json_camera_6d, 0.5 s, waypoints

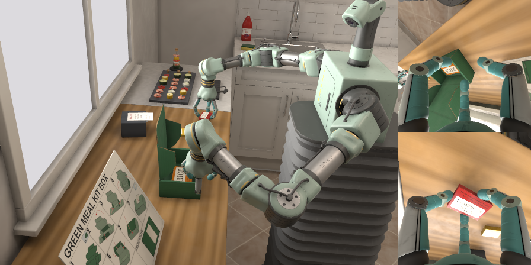R 34 -88 1913, -5 87 48, -26 46 -85, 52, tips 0 -32 146, 31 17 146, -30 17 146. L 2 153 1249, -1 61 79, -9 79 -61, 54, tips 0 35 147, 30 -18 147, -30 -17 146. Base. Camera 1765, 5 -88 -48
{"right": {"position": [0.034, -0.088, 1.913], "rotation": [0.966, 0.164, -0.202, -0.256, 0.459, -0.851], "gripper": 0.052, "thumb": [0.000, -0.032, 0.146], "index": [0.031, 0.017, 0.146], "middle": [-0.030, 0.017, 0.146]}, "left": {"position": [0.002, 0.153, 1.249], "rotation": [0.996, 0.081, -0.047, -0.093, 0.789, -0.607], "gripper": 0.054, "thumb": [0.000, 0.035, 0.147], "index": [0.030, -0.018, 0.147], "middle": [-0.030, -0.017, 0.146]}, "base": [0.000, 0.000, 0.000]}

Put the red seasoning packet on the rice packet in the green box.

{"right": {"position": [0.025, -0.028, 1.722], "rotation": [0.991, 0.098, -0.087, -0.124, 0.475, -0.871], "gripper": 0.037, "thumb": [0.000, -0.024, 0.144], "index": [0.017, 0.010, 0.142], "middle": [-0.017, 0.011, 0.142]}, "left": {"position": [0.002, 0.153, 1.248], "rotation": [0.996, 0.081, -0.047, -0.093, 0.790, -0.605], "gripper": 0.054, "thumb": [0.000, 0.036, 0.146], "index": [0.031, -0.018, 0.147], "middle": [-0.030, -0.017, 0.146]}, "base": [0.000, 0.000, 0.000]}
